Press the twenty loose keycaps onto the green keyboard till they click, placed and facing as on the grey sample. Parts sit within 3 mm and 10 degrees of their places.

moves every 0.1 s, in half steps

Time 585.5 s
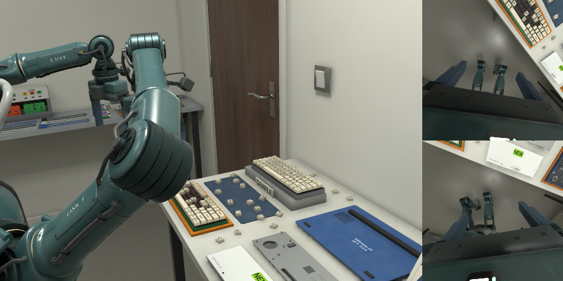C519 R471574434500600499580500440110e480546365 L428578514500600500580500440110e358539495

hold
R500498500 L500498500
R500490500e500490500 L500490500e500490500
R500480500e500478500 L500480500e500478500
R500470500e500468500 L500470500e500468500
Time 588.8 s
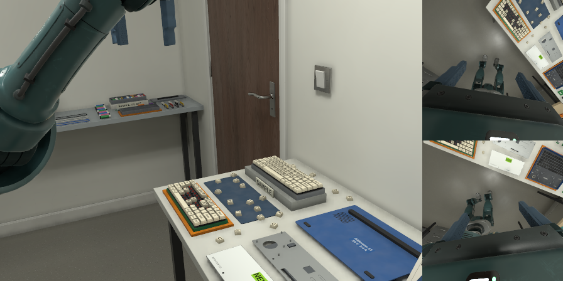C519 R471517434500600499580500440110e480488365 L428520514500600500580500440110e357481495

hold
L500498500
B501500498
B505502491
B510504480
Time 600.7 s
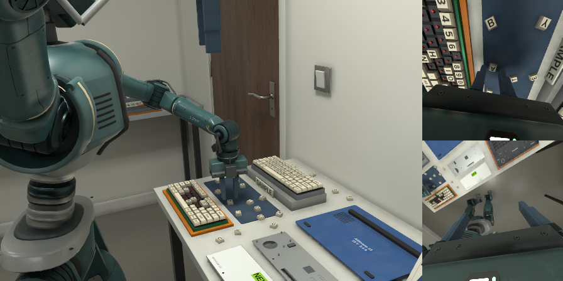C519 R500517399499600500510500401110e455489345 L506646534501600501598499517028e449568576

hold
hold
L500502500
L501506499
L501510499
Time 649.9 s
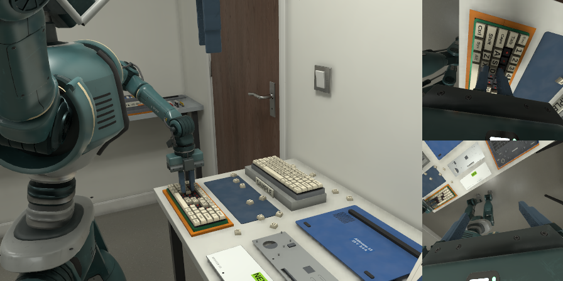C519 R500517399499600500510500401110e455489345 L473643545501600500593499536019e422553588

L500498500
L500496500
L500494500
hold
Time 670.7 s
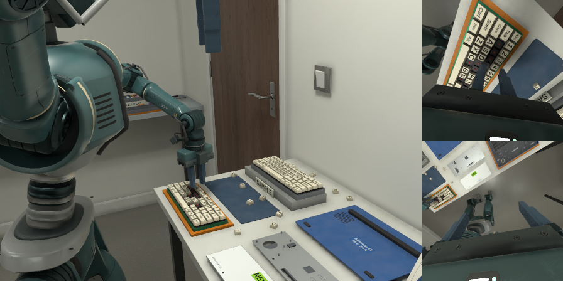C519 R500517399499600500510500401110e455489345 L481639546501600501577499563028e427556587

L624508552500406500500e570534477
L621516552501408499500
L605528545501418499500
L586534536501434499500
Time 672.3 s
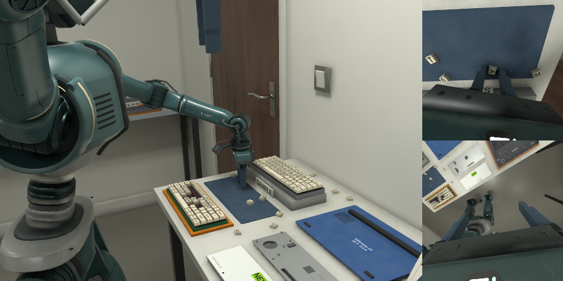C519 R500517399499600500510500401110e455489345 L518649563500600501490499599028e449569576

L500510500
hold
L500502500
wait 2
L500500500500500500481
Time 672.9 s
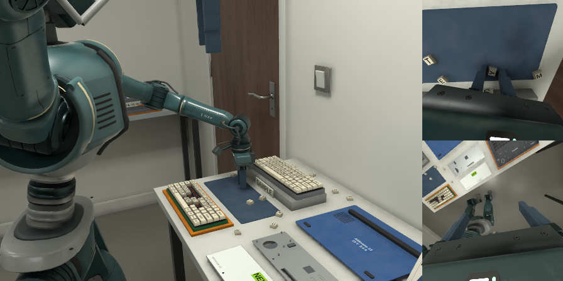C519 R500517399499600500510500401110e455489345 L518650563501600501490499599028e449569576

hold
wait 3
L500500500500500500492
hold
hold
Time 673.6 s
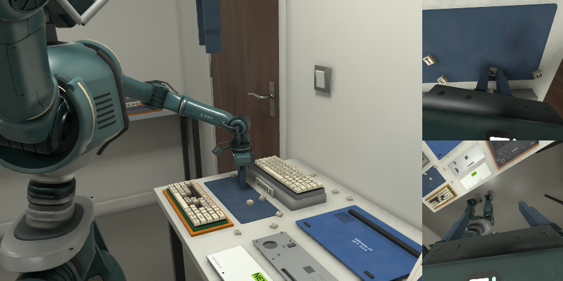C519 R500517399499600500510500401110e455489345 L518650563500600501490499599017e449569576

L499484499500498500500
L494468495500490500500
L474452481500462500500
L453448465500434500500
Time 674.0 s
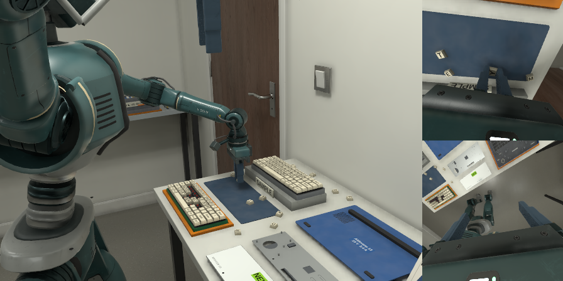C519 R500517399499600500510500401110e455489345 L514642560501600501470499595016e446567579

L437464453499412501500e451504518
L430486446499398501500e449518511
L427498446499394501500
L426500445500392500500
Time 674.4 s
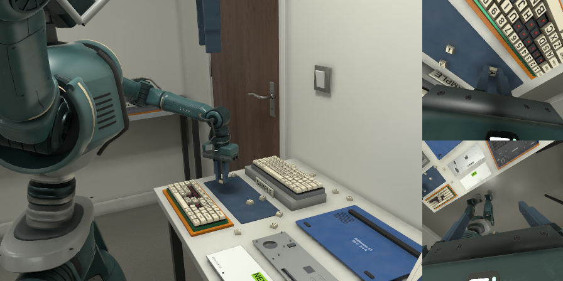C519 R500517399499600500510500401110e455489345 L499639548501600501413501549016e436567582

L427502444500392500500
L428502445499394501500
L439508454499408501500
L452514464499428501500
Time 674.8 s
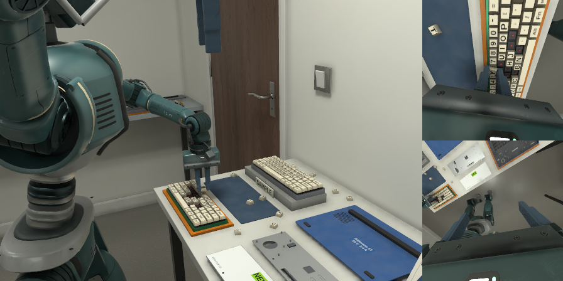C519 R500517399499600500510500401110e455489345 L486639538501600501401501485016e429568583

L471516476499454501500
L487512488500478500500
L496506496500492500500
hold
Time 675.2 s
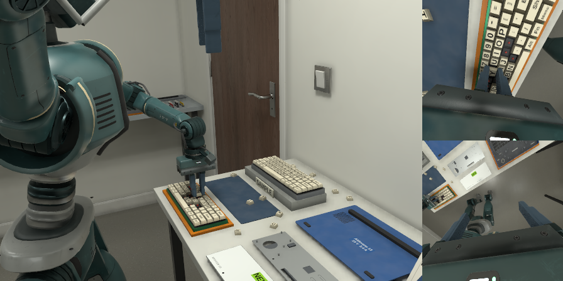C519 R500517399499600500510500401110e455489345 L482642535501600500407501463016e427570583

hold
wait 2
L501506501
L501510501
hold
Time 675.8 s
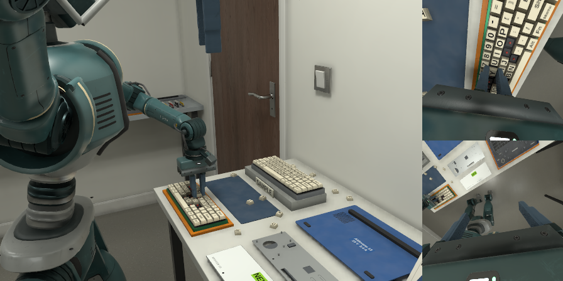C519 R500517399499600500510500401110e455489345 L482643535501600500407501464016e427570582

L500502500
hold
hold
hold
L500500500500500500510
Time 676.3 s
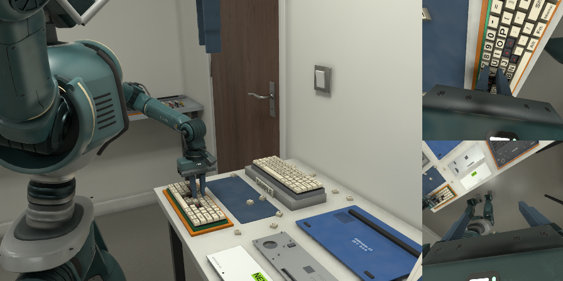C519 R500517399499600500510500401110e455489345 L482643535501600500407501464018e427570582

L500500500500500500504
L500498500
L500494500
hold
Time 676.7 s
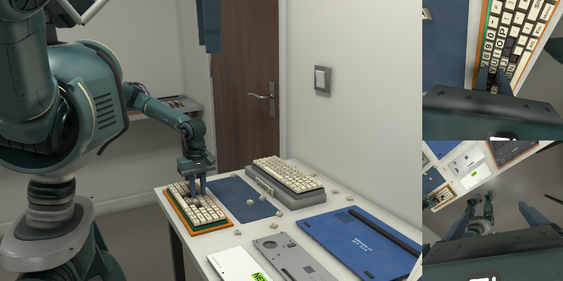C519 R500517399499600500510500401110e455489345 L482643535501600500407501464020e427570582

L500498500
hold
hold
L500500500500500500486
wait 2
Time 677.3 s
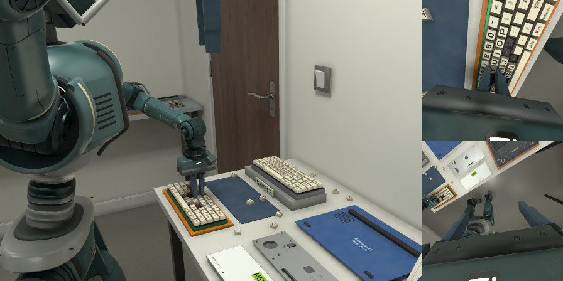C519 R500517399499600500510500401110e455489345 L482642535501600500407501464007e427570583

hold
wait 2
L500502500
L500506500
L500510500
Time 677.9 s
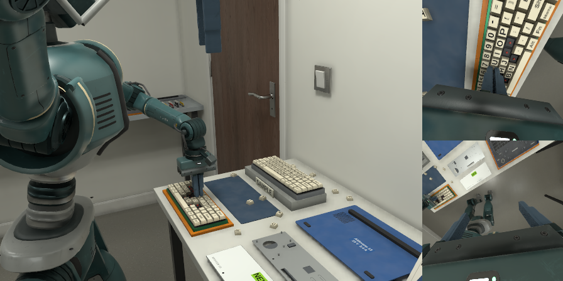C519 R500517399499600500510500401110e455489345 L482643535501600500407501464003e427570582

L500512500
L500516500
L500522500
L500522500
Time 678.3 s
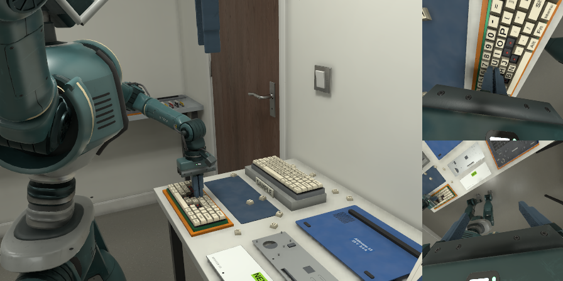C519 R499517398499600500510500401110e455489345 L482643535501600501407502464003e427570582

hold
L500516500
L500502500
L500494500
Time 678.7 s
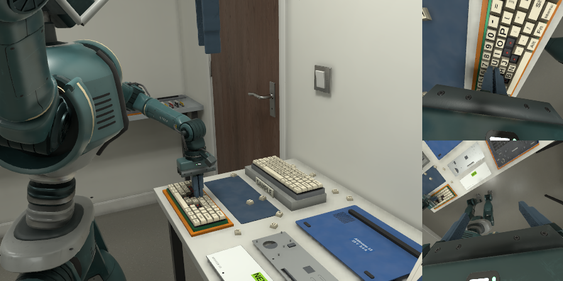C519 R500517398499600500510500401110e455489345 L482643535501600501407502464003e427570582

hold
L499496499
hold
hold
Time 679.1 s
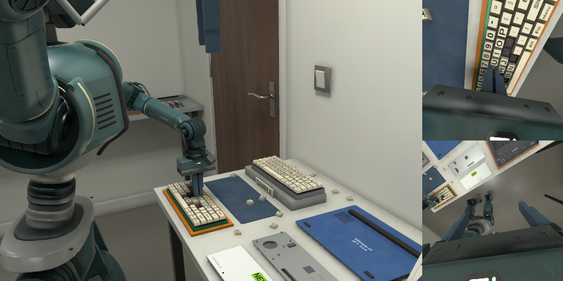C519 R500517399499600500510500401110e455489345 L482642535501600500407501464003e427570582

L503492500500502500525
L510484493500504500500
L537484472500518500500
L567490451500534500500
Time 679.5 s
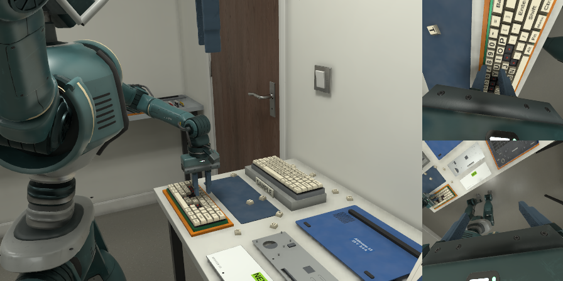C519 R500517399499600500510500401110e455489345 L488640531501600500404501473028e430572581

L592494433500548500500
L604498425500554500500
L610498419501556499500e610528422
L610500419501556499500e608512418
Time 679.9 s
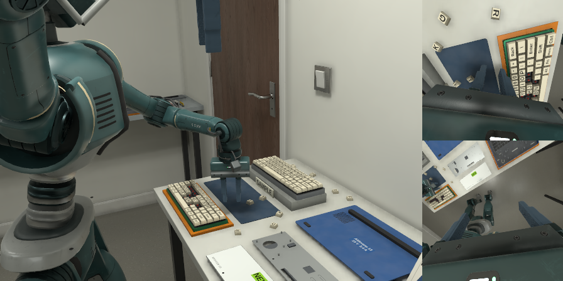C519 R500517399499600500510500401110e455489345 L511639514501600501401501513028e452582566

L609510421500556500500
L603522424500552500500
L587530436500544497500
L567534451500534497500
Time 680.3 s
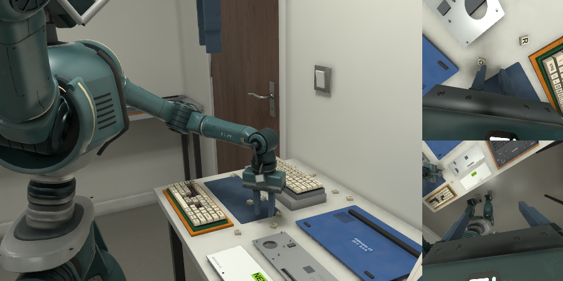C519 R500517399499600500510500401110e455489345 L532645499500600501412500548028e472582547

L540528471499522499500
L519516488499510499500
L507508498
hold
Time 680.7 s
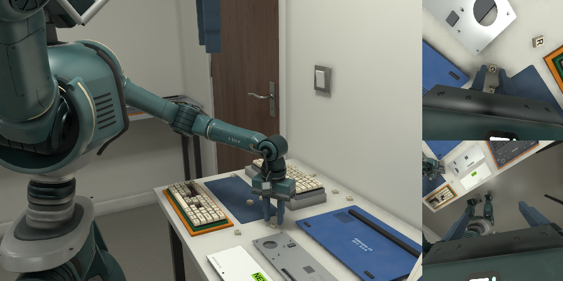C519 R500517399499600500510500401110e455489345 L536648496501600500416500554028e476582540

hold
hold
hold
L500510500
L500518500500498500500
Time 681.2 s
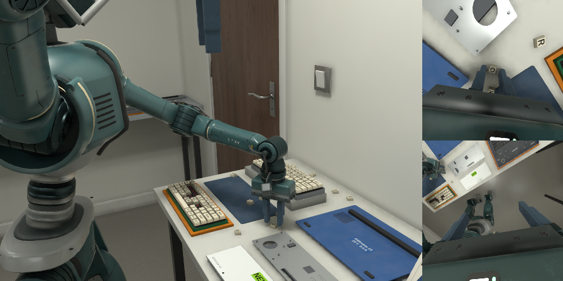C519 R500517399499600500510500401110e455489345 L536649496501600500416500554028e476582540

L499518499
L500512500
hold
hold
hold
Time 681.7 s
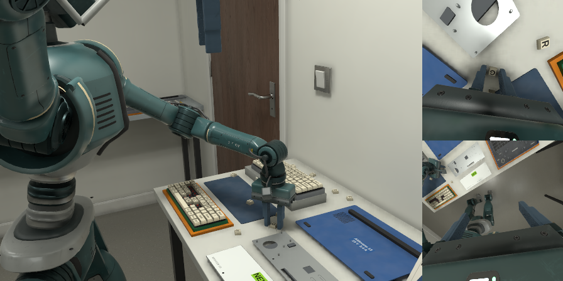C519 R500517399499600500510500401110e455489345 L536651496501600500415501553028e475583539

L500500500500500500482
hold
hold
hold
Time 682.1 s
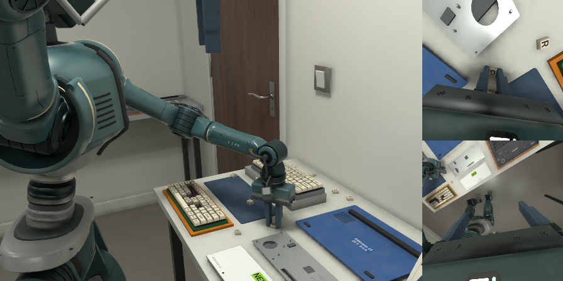C519 R500517399499600500510500401110e455489345 L536651496501600500415501553017e475583539

hold
hold
L500502500500500500492
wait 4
L500486500
L497470503
L485450511500504500500
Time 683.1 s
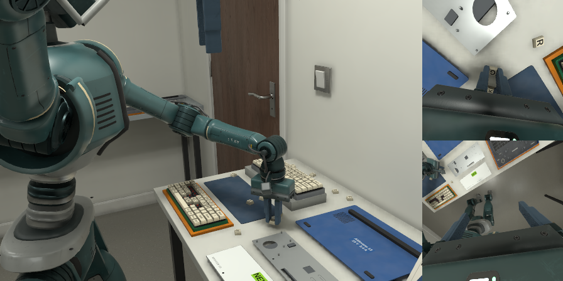C519 R500517399499600500510500401110e455489345 L536648497501600500415501553016e476582540

L467442521500512500500
L437458545500520500500
L406482566500528500500
L390496575500534503500
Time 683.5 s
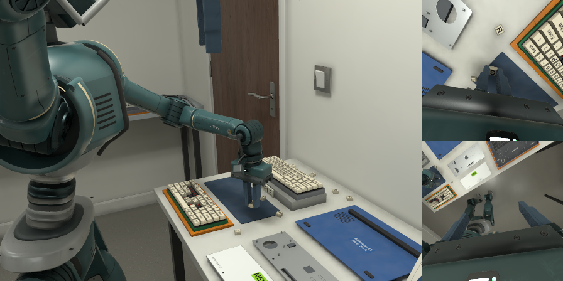C519 R500517399499600500510500401110e455489345 L522639506502600501424501565016e467580556

L387502578500536503500
L387504578500536503500
L386504577499534501500
L389502577499534501500
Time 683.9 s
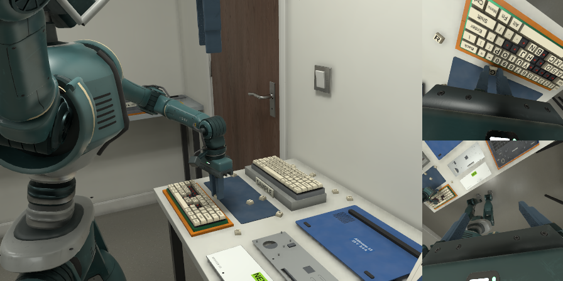C519 R500517399499600500510500401110e455489345 L494639524502600500446501584016e446573576

L395504572501532501500
L415510557501526501500
L439516542500520500500
L466516525
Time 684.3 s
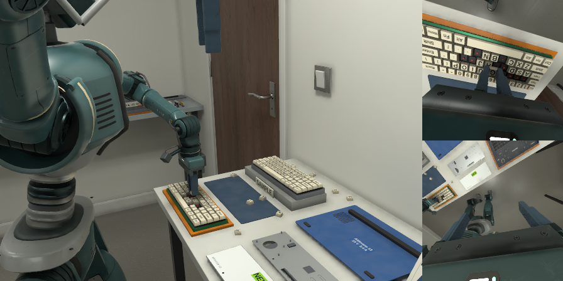C519 R500517399499600500510500401110e455489345 L477641536501600501463500593016e428562585

L485510511499504501500
hold
hold
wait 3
L500506500
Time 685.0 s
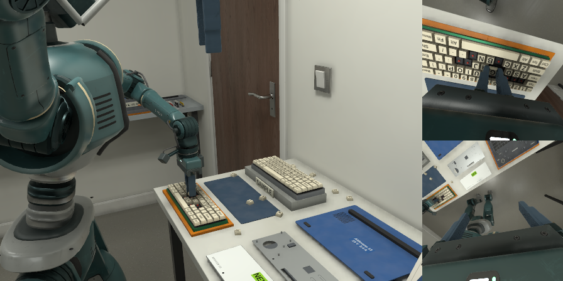C519 R500517399499600500510500401110e455489345 L476642536501600500464500593016e427561586

L500510500
L500508500
hold
hold
hold
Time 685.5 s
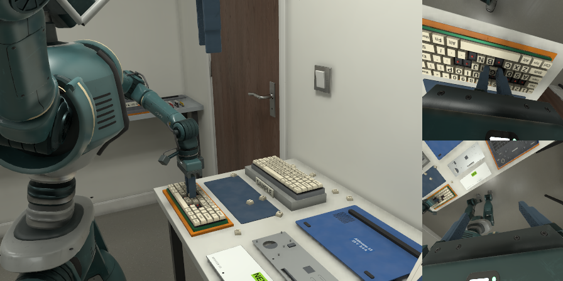C519 R500517399499600500510500401110e455489345 L476643536501600500464500593016e427561586

hold
L500500500503500500510
L500500500503500500504
L501498499500500500500
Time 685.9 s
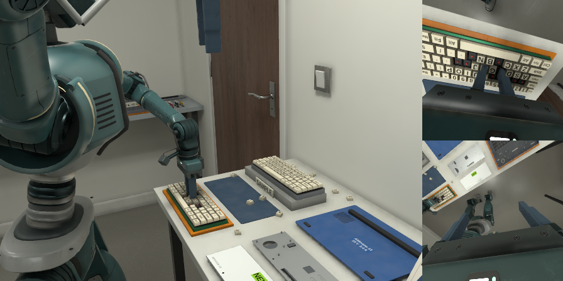C519 R500517399499600500510500401110e455489345 L476643536501600501464499593025e427562586

L500496500
L499494501
hold
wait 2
L500500500500500500486
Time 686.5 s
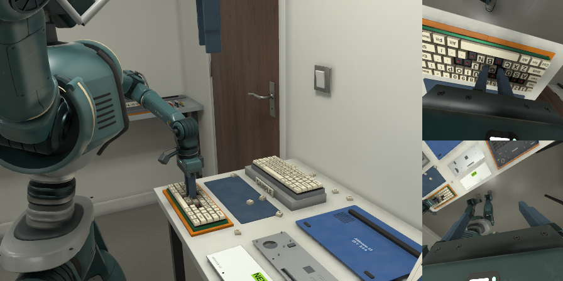C519 R500517399499600500510500401110e455489345 L476642536501600501464500593020e427561586

hold
hold
hold
hold
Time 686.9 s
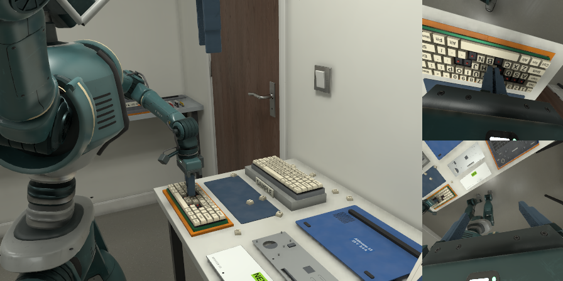C519 R500517399499600500510500401110e455489345 L476642536501600501464500593003e427561586

hold
L500502500
L500506500
L500510500
L500512500
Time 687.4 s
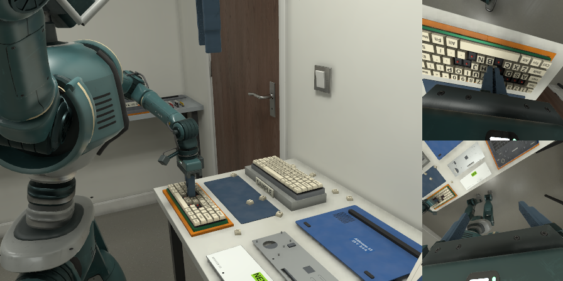C519 R500517399499600500510500401110e455489345 L476643536501600501464499593003e427561586

L500516500
L500522500
L499524499
hold
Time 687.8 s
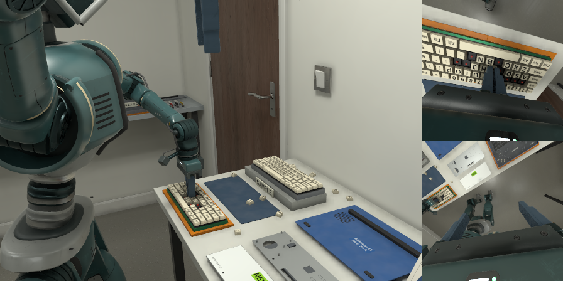C519 R499517398499600500510500401110e455489345 L476643536501600501464499593003e427562586

L499514499
L499500499
L500494497
L500494497
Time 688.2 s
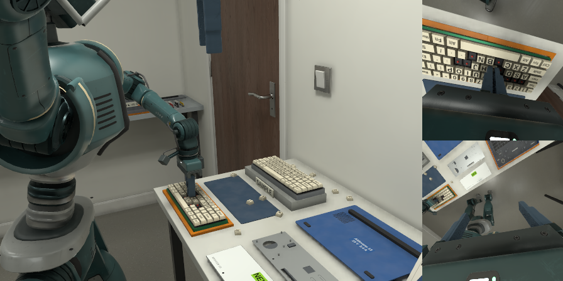C519 R500517399499600500510500401110e455489345 L476643536501600501464499593003e427561586

L500496500
hold
hold
L517492494500508500525
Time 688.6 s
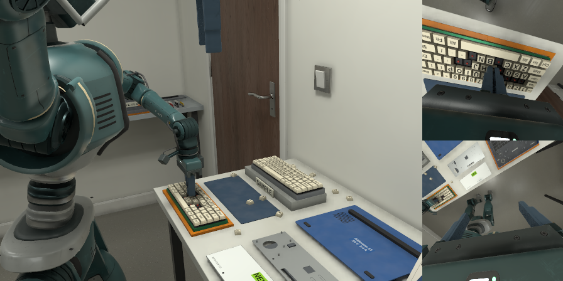C519 R500517399499600500510500401110e455489345 L476642536501600501464500593003e427561586

L539484484501516501500
L577484470503532503500e568534473
L607490457504546504500e599544455
L621494451504552504500
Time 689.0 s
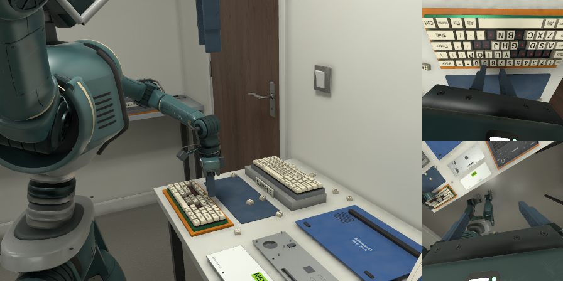C519 R500517399499600500510500401110e455488345 L495640529499600503491497600028e441568580

L625498450506554505500
L625498450506554505500
L625500450504554504500
L623508453504552504500
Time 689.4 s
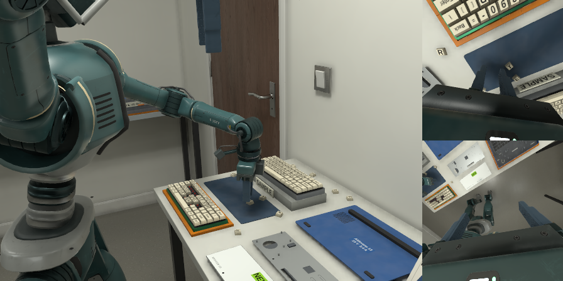C519 R500517399499600500510500401110e455488345 L523640518496600508532493595028e465573563

L614516456503548506500
L589526465502538504500
L564532475501528501500
L535528489501516499500
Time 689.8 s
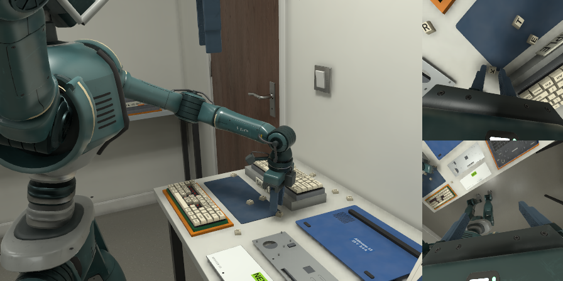C519 R500517399499600500510500401110e455488345 L541645511495599511555494583028e480573543

L514518497
hold
L501504501500500500500
hold
